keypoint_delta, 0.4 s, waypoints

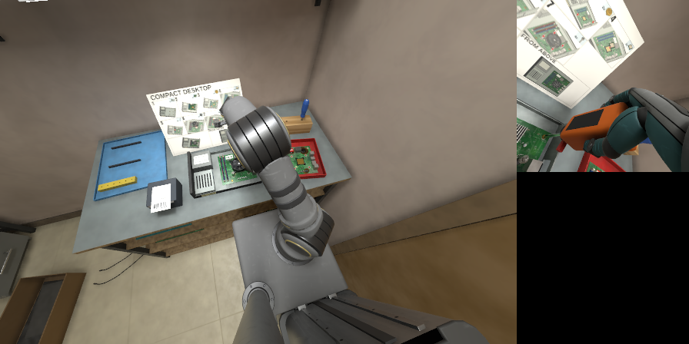R -56 561 551, 18 98 -2, 6 1 100, 36, tips 12 13 104, 19 61 105, 3 63 105. Base. Camera 745, 0 86 50, 100 0 0

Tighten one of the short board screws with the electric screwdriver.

R500506500502500513501500483t508528492i499483495m500491498
